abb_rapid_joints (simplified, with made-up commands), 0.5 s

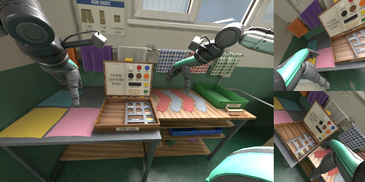R joints 50 113 -17 122 105 -69 24, 402 -379 340, 0 0 -100, 100 0 0, 96, tips 15 -12 123, 21 106 124, 4 106 125, -13 107 122, -28 104 102. L joints 113 30 -76 108 73 -98 75, 476 17 334, 0 0 -100, -100 0 0, 96, tips 15 12 123, 21 -106 124, 4 -106 125, -13 -107 122, -28 -104 102. Torso joints 233. Base. Head -26 22. Camera 144 -42 510, 77 -40 -49, -43 -90 6
T_ROB_R: MoveAbsJ [50.3,113.3,-17.4,121.7,104.8,-68.7,24.3], v10, fine, tool0;
T_ROB_R: g_MoveTo 96.0;
T_ROB_R: Set_thumb [14.9,-12.0,123.1];
T_ROB_R: Set_index [21.1,105.6,124.2];
T_ROB_R: Set_middle [3.9,106.3,125.3];
T_ROB_R: Set_ring [-12.6,106.7,121.6];
T_ROB_R: Set_little [-28.2,104.3,102.2];
T_ROB_L: MoveAbsJ [113.3,29.6,-75.8,107.7,73.0,-98.4,74.6], v10, fine, tool0;
T_ROB_L: g_MoveTo 96.0;
T_ROB_L: Set_thumb [15.1,12.0,123.1];
T_ROB_L: Set_index [21.1,-105.7,124.2];
T_ROB_L: Set_middle [4.0,-106.2,125.3];
T_ROB_L: Set_ring [-12.5,-106.9,121.6];
T_ROB_L: Set_little [-28.1,-104.4,102.2];
Set_torso [232.6];
Set_base [0.0,0.0,0.0];
Set_head [-26.0,22.4];

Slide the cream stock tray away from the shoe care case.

T_ROB_R: MoveAbsJ [49.6,112.9,-16.8,121.5,104.5,-68.8,24.5], v80, fine, tool0;
T_ROB_L: MoveAbsJ [113.2,29.6,-75.9,107.5,72.9,-98.2,74.3], v150, fine, tool0;
Set_base [53.5,36.7,-10.1];
